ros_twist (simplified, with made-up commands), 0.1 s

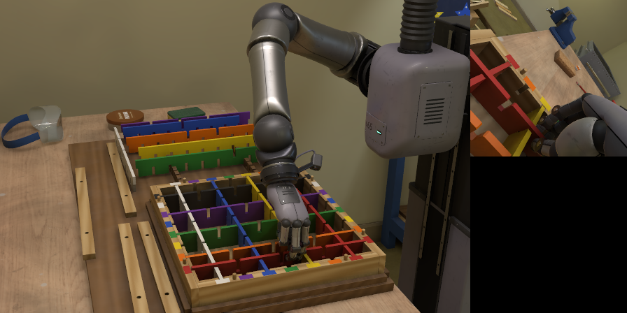R 405 261 66, 6 6 -100, 2 100 7, 1, tips 12 32 104, 21 45 105, 4 46 105, -8 29 52. Base. Camera 753 1100 636, -26 -88 -40, -96 28 0

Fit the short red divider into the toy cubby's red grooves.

twist: {linear: {x: 0.004, y: -0.002, z: -0.011}, angular: {x: 0.00, y: 0.00, z: 0.00}}
gripper: {position: 0.000}
thumb: {thumb_x: 0.000, thumb_y: 0.000, thumb_z: 0.000}
index: {index_x: 0.000, index_y: 0.000, index_z: 0.000}
middle: {middle_x: 0.000, middle_y: 0.000, middle_z: 0.000}
ring: {ring_x: 0.000, ring_y: 0.000, ring_z: 0.000}
cmd_vel: {linear: {x: 0.000, y: 0.000}, angular: {z: 0.00}}
